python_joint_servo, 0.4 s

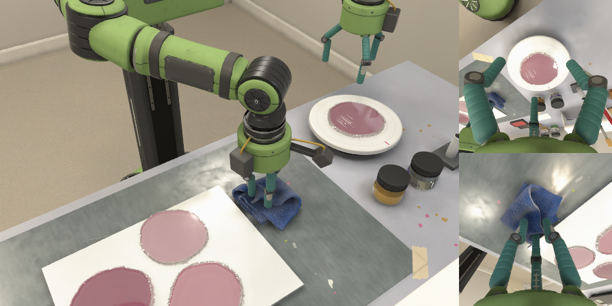R joints 90 13 -98 50 -81 82 -36, 607 -93 894, -1 7 -100, 95 -30 -3, 30. L joints 87 46 -75 99 90 -103 52, 488 216 982, 0 0 -100, 0 100 0, 102. Torso joints 696. Camera 997 -416 1451, -62 40 -68, 54 84 0
right.servo_j([1.575, 0.223, -1.718, 0.877, -1.416, 1.427, -0.628])
right.gripper.move(0.030)
left.servo_j([1.512, 0.808, -1.302, 1.723, 1.564, -1.800, 0.909])
left.gripper.move(0.102)
torso.move(0.696)

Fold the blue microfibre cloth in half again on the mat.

right.servo_j([1.603, 0.187, -1.698, 0.780, -1.398, 1.470, -0.697])
left.servo_j([1.511, 0.807, -1.302, 1.722, 1.564, -1.800, 0.909])
